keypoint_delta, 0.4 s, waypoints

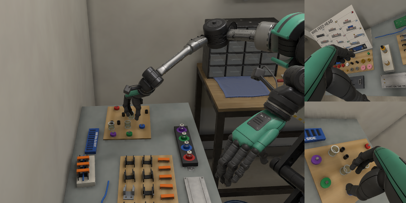R -80 750 1311, -1 100 -1, -63 0 77, 29, tips 15 24 125, 24 69 126, 6 68 125, -10 40 66, -21 39 60. L 195 505 655, 0 100 0, 90 0 44, 96, tips 15 12 123, 21 -106 124, 4 -106 125, -13 -107 122, -28 -104 102. Base. Camera 827, 0 47 89, 100 0 0

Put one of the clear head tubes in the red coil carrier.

R476522521501499501501499501t500500500i500500500m500500500l500501500 L500500500 B500500500
